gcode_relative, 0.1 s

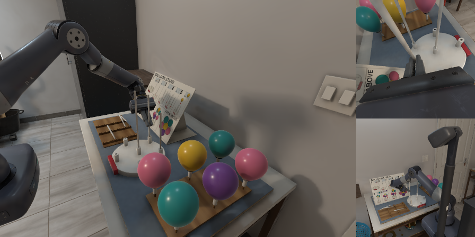R 588 75 976, -3 -79 -61, -100 3 0, 6. Base. Camera 321 -549 1340, 50 74 -45, 84 -54 5

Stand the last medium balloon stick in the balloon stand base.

G91 G1 X-0.8 Y-1.0 Z-1.2 A0.0 B0.0 C0.0 S0.0
